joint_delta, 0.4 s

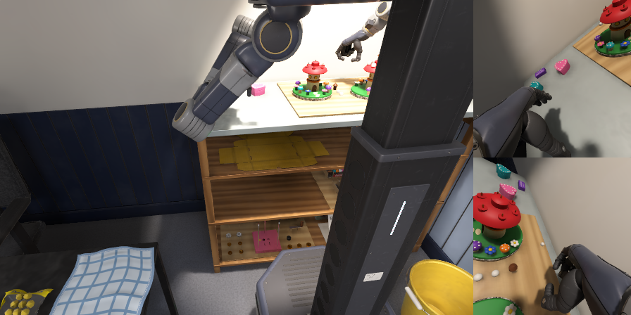R joints 44 82 -81 57 98 -62 -34, 645 -258 977, 0 0 -100, 74 68 0, 17, tips 17 24 107, 17 67 108, 6 43 74, -10 40 66, -21 40 59. L joints 71 46 -73 130 36 -98 32, 407 233 975, 0 0 -100, -100 0 0, 96, tips 15 12 123, 21 -106 124, 4 -106 125, -13 -107 122, -28 -104 102. Torso joints 584. Base. Camera -532 367 1303, 83 -8 -55, -11 -99 -3

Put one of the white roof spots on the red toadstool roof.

R549468515422527478368491t500508497i501492497m500500497r500500497l500500499 L501499499500499501499500
